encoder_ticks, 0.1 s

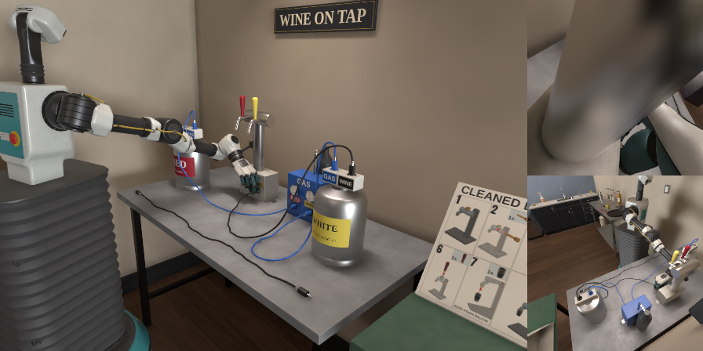R joints 71 9 2 -41 -82 122, 594 -461 792, 5 -17 -98, -46 -88 13, 8, tips 11 38 123, 24 61 126, 4 61 126, -11 43 56, -22 42 51. Torso joints 282. Base. Camera -690 -1252 1363, 82 47 -32, 50 -87 1
2860,2151,2070,1582,1118,3440,8,11,38,123,24,61,126,4,61,126,-11,43,56,-22,42,51,282,0,0,2048

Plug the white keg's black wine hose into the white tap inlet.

2826,2148,2142,1585,1120,3418,0,18,62,112,21,45,120,5,46,119,-10,42,56,-21,41,52,284,0,0,2048
